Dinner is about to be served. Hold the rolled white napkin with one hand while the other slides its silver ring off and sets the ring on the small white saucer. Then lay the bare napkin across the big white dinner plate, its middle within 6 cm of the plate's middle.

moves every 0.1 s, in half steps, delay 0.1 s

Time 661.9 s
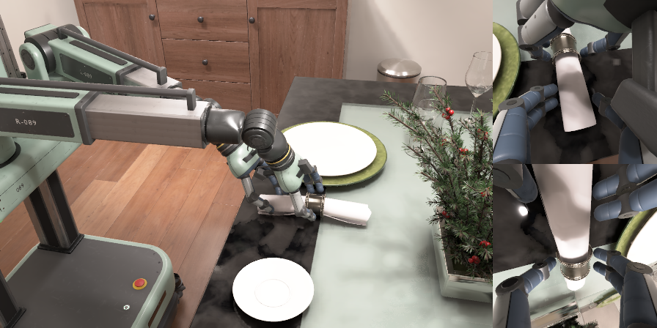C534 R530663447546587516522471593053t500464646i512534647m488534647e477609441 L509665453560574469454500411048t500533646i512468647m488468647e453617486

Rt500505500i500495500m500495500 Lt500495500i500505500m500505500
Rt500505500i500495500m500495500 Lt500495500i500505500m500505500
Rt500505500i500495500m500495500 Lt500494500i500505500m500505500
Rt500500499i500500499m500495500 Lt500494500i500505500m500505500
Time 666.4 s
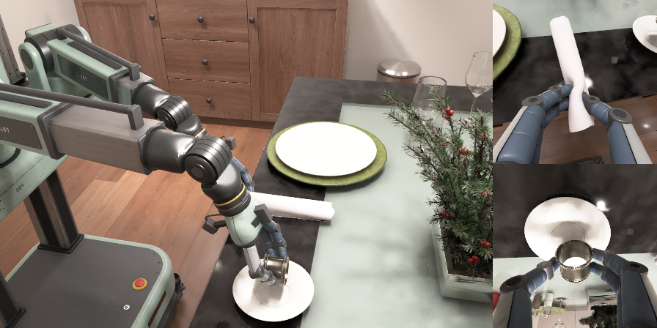C534 R504657391540591491522499597042t500470645i512530646m488528646e457602408 L491664457560574469454500411006t500512646i512490648m488488647e435616491

R498504496
R500500500
hold
hold
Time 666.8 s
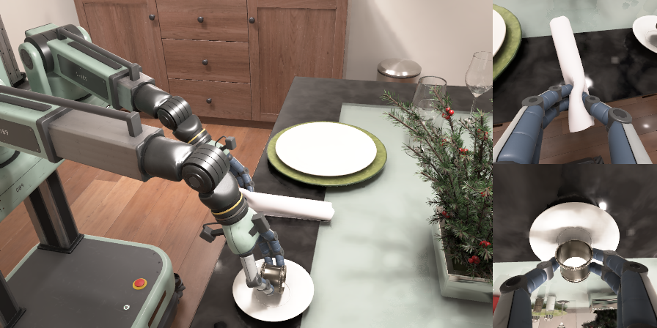C534 R504659390540591491523500597042t500470645i512530646m488528646e457603407 L491664457560574469454500411006t500512646i512490648m488488647e435616491

hold
R499502502
R499506502
R499510502
R502510501
R502510501
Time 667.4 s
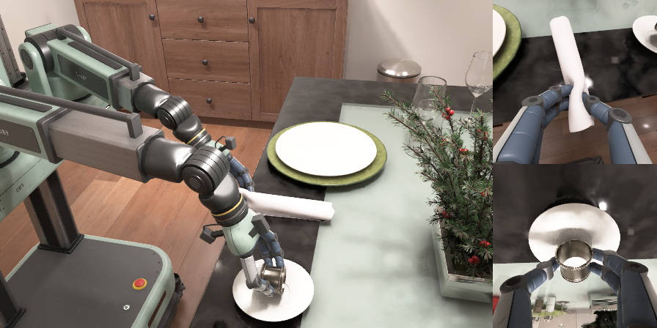C534 R504660390540591491523500597042t500470645i512530646m488528646e457604407 L491664457560574469454500411006t500512646i512490648m488488647e435616491

R502510501
R499510502
R499510502
R499510502
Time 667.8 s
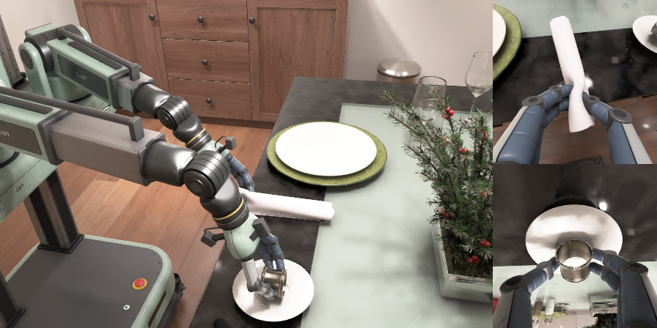C534 R504662390540591491523500597042t500470645i512530646m488528646e457606407 L491664457560574469454500411006t500512646i512490648m488488647e435616491

R500510500
R500496500
R500496500
hold
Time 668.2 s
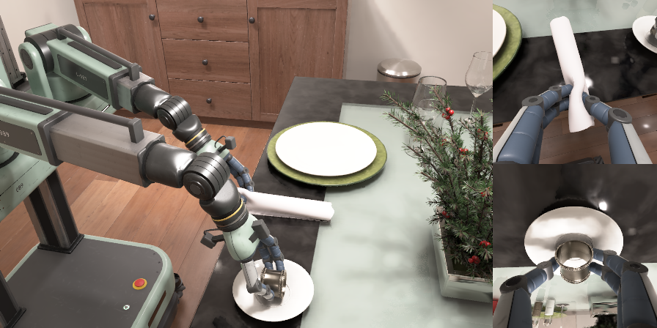C534 R504662391540591491523500597042t500470645i512530646m488528646e457606407 L491664457560574469454500411006t500512646i512490648m488488647e435616491

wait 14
Rm500491498
Rt500506499i500495499m500496499
Rt500499500i500501500m500501500
Rt500498500i500502500m500502500
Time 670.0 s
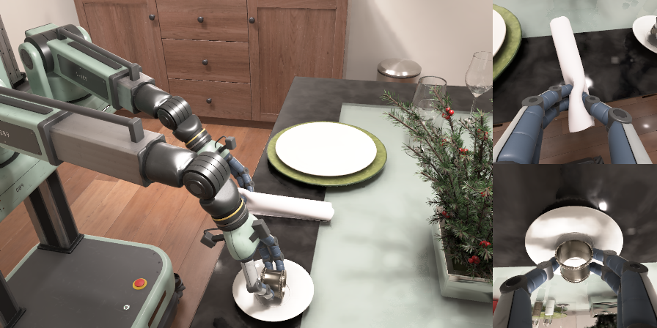C534 R504662390540591491523500597043t500469645i512530646m488529646e457606407 L491664457560574469454500411006t500512646i512490648m488488647e435616491

Rt500496500i500504500m500504500
Rt500488500i500512500m500513500
Rt500486500i500512500m500514500
Rt500490500m500510500
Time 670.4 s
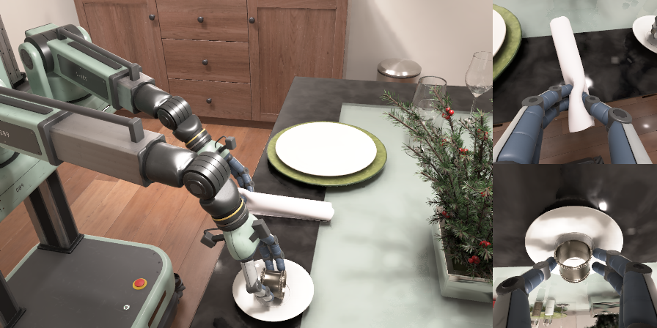C534 R504662390540591491523500597063t500459645i512539646m488539647e457606407 L491664457560574469454500411006t500512646i512490648m488488647e435616491

Rt500496500
hold
hold
R497492500 L504490501
R493480502 L509476502
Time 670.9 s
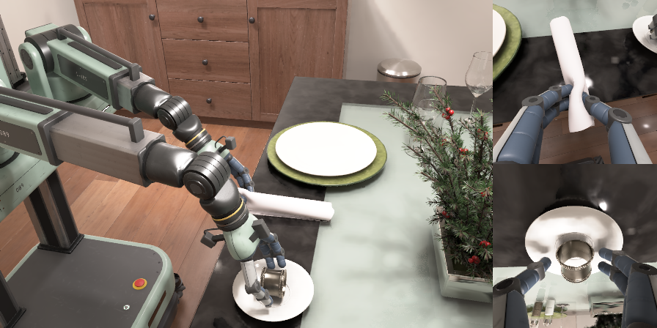C534 R504662390540591491523500597071t500455645i512543646m488543646e457606407 L491664457560574469454500411006t500512646i512490648m488488647e435616491

R487454502 L522444506
R478424504 L535410509
R470402498 L546382514
R464390490 L553368515
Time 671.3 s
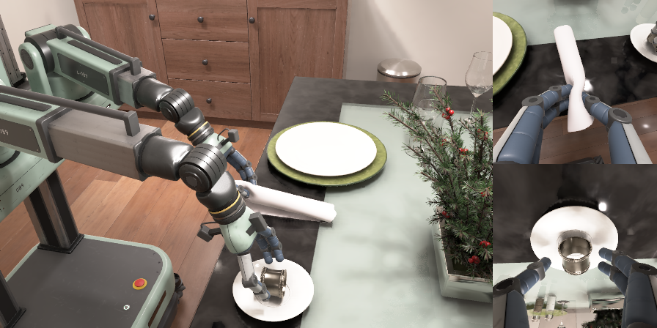C534 R502655391540591491523500597071t500455645i512543646m488543646e454598408 L494656458559574469454500411006t500512646i512490648m488488647e439607492

R463394481 L558364522
R464406474 L563368531
R470424471 L569380549
R477446477 L574394570
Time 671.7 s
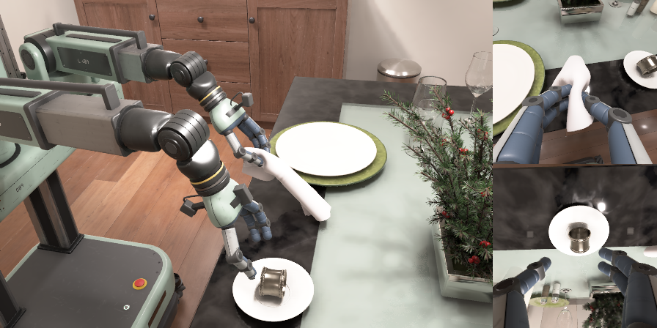C534 R496639388540591491523500597071t500455645i512543646m488543646e449585405 L504635461559574469454500411006t500512646i512490648m488488647e448591494

R486466485 L578418590
R494482492 L578442605
L578466618
L577482625
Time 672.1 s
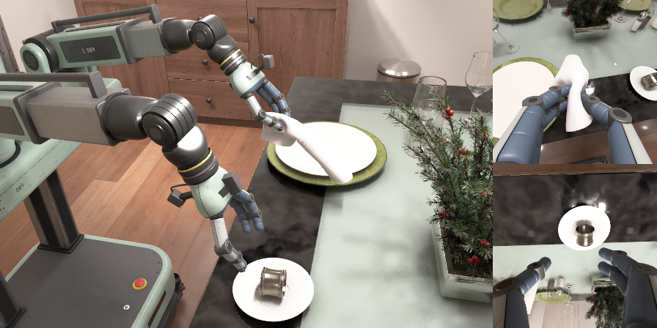C534 R494634385540591491523500597071t500455645i512543646m488543646e448582403 L516622474559574469454500411006t500512646i512490648m488488647e459582506

L577494628
L577500628
L576508620
L574512607
